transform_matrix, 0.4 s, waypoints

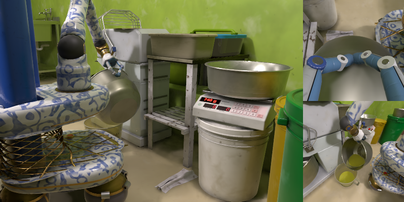R 384 151 528, -4 -74 -67, -85 37 -37, 0, tips 0 -7 141, 6 2 142, -9 4 147. Camera -414 -1027 769, 64 72 -26, 75 -66 1
matrix: -0.523 -0.852 -0.039 0.384 -0.553 0.373 -0.745 0.151 0.649 -0.368 -0.666 0.528; gripper: 0.000; thumb: 0.000 -0.007 0.141; index: 0.006 0.002 0.142; middle: -0.009 0.004 0.147

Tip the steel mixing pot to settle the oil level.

matrix: -0.522 -0.852 -0.041 0.386 -0.521 0.356 -0.776 0.169 0.676 -0.384 -0.629 0.544; gripper: 0.011; thumb: 0.000 0.003 0.135; index: -0.012 -0.008 0.128; middle: 0.020 -0.011 0.123
